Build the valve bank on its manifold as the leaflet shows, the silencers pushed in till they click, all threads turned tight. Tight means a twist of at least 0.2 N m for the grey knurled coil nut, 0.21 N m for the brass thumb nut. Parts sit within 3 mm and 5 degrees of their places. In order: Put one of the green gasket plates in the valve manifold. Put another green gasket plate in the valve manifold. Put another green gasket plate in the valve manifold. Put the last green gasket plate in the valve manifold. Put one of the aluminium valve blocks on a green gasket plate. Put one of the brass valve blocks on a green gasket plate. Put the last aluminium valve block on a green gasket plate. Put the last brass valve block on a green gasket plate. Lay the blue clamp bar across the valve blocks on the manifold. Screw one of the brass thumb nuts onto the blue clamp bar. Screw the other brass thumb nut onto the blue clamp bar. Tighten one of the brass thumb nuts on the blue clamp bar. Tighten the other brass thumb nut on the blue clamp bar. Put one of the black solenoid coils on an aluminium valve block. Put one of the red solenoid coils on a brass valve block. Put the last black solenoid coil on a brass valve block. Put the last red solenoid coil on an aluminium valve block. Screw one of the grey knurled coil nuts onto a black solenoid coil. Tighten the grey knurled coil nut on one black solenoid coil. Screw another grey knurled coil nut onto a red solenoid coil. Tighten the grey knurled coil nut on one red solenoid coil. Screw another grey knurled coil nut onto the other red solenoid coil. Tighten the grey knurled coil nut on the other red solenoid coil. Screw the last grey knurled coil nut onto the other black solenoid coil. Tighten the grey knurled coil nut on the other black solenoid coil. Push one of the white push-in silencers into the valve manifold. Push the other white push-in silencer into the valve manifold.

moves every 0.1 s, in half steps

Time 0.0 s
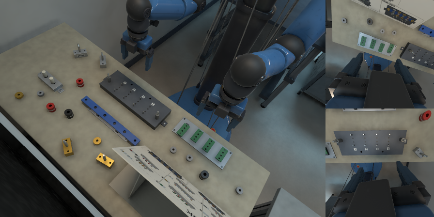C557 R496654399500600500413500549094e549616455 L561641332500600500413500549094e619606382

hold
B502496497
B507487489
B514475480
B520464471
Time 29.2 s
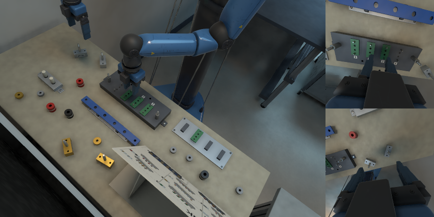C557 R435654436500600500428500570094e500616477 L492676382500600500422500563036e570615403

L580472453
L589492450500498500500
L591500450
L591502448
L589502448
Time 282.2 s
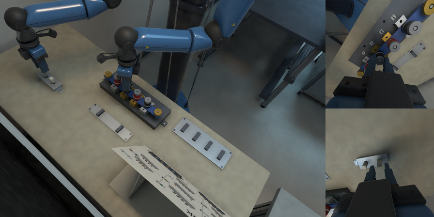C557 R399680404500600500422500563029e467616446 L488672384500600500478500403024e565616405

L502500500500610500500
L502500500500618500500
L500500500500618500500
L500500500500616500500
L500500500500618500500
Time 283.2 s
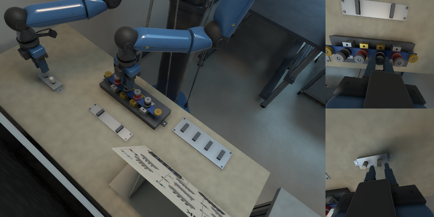C557 R399680404500600500422500563029e467616446 L488672384500600500437500578024e565616405

L498500500500618502500
L500500500500618500500
L500500500500618500500
L500502502500618500500
L500502502500618500500
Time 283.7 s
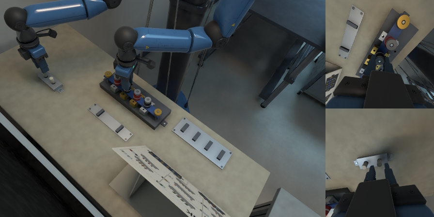C557 R399680404500600500422500563029e467616446 L488672384500600500542500591024e565616405

L500502502500618500500
L500502502500620500500
L500502502500620500500
L502502502500620500500
L502502500500622500500
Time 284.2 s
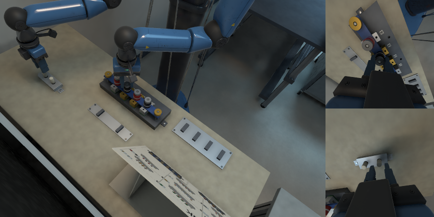C557 R399680404500600500422500563029e467616446 L488672385500600500600500501025e565616405

L502500500500622500500
L500500500500620500500
L500500500500620500500
L500500500500612500500
L500500500500570500500
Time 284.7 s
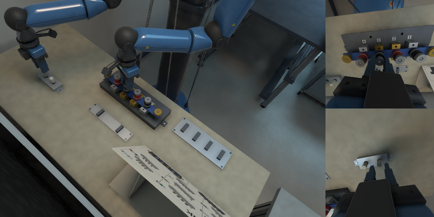C557 R399680404500600500422500563029e467616446 L488672384500600500557500418025e565616405

L500500500500528500500
hold
hold
R498506496 L500500500500502500510
R497512494 L500498500
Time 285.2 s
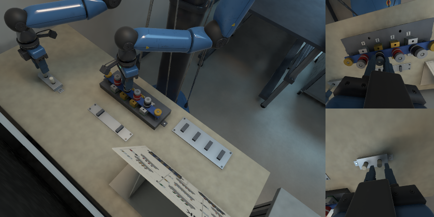C557 R399681404500600500422500563029e467616446 L488672384500600500547500412024e565616405

R498524496
R500534500
R500532500
R500524500
R500514500
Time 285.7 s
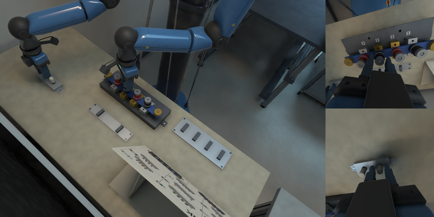C557 R398689403500600500422500563029e465615445 L488672384500600500546500411034e565616405

hold
hold
R502498500500498500479
R502500500
R500502500500500500500
hold
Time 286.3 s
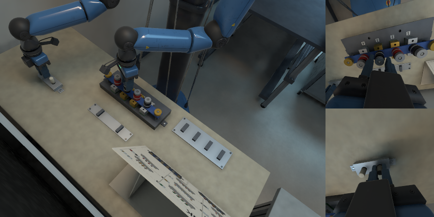C557 R398689403500600500422500563015e465615445 L488672384500600500546500411034e565616405

hold
hold
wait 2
R500474500 L500478500
R504448500 L500458496500494500500
R526430496 L504450480500480500500
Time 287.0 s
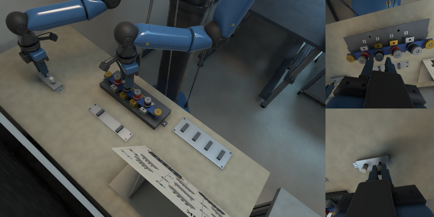C557 R399682403500600500422500563014e466616445 L488666384500600500550500413034e565616405

R551424490 L509452461500462500500
R580442485 L514462437500440500500
R598466480 L517474421500424500500
R606480479 L519482415500418500500
R606482479 L517482415500418498500
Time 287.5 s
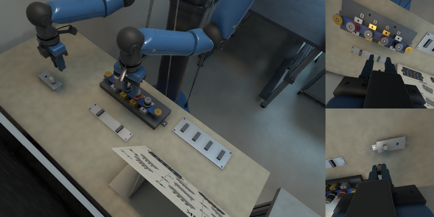C557 R423669399499600500422499563014e479617453 L493658364500600500592500461034e562615401

R606482481 L515482415500418498500
R608482481 L517482415498418500500
R608482481 L519482415498418500500
R608482479 L517480415500418500500
R608482479 L517482415500418500500
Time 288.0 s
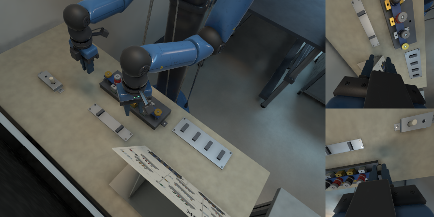C557 R453664394499600500422499563014e485616465 L497652341500600501592500538034e557613392

R606482479 L517482417498422498500
R606482479 L514484427498430498500
R608482479 L511486441500440500500
R608480479 L510490459500458500500
R608480479 L506494474498474500500
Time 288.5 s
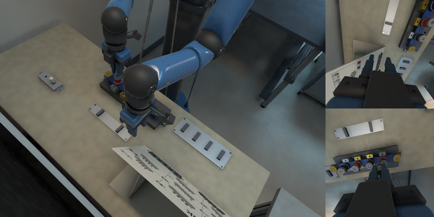C557 R482659388499600500422499563014e480616467 L501649324500600500558499581034e553609382

R608484479 L503496488498488500500
R608492479 L500498496
R600508483
R586526483
R565544488
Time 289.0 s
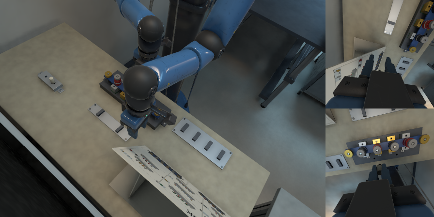C557 R508661384499600500422499563014e478617457 L501649323500600500556500583034e553609381

R545556492
R529564494
R516564497
R508552499
R502536500
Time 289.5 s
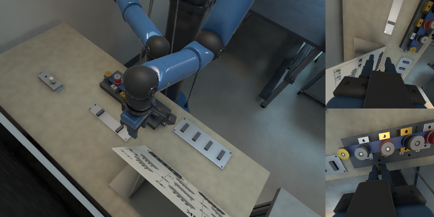C557 R513677383500600500422500563014e479617455 L501649323500600500556500583034e553609381

R500518500
hold
hold
hold
hold
R500510498
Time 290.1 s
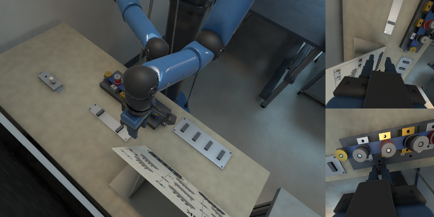C557 R513679383500600500422500563014e479617455 L501649323500600500556500583034e553609381

R500520496
R500520498
R500518500
R500516500
R500514500
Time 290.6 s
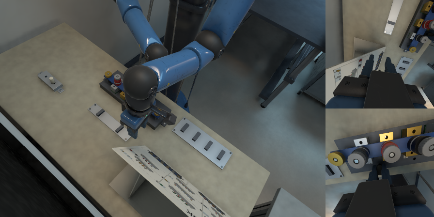C557 R513684382500600500422500563014e480617454 L501649323500600500556500583034e553609381

R500512500
R500510500
R500506500
hold
hold
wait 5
